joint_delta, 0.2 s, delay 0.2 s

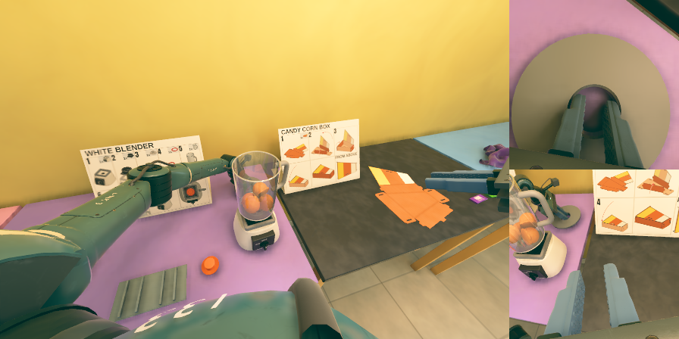R joints 26 89 -14 124 -69 49 -20, 436 -261 378, 53 61 -59, 76 -65 1, 21. L joints 66 22 -90 41 -89 43 -20, 658 200 19, 35 -25 -90, -58 -82 0, 18. Torso joints 470. Base. Head 15 40. Camera 111 22 607, 74 20 -64, 26 -97 0

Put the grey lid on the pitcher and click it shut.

R499502500500502498499500 L523524492549487516536515 B500500500
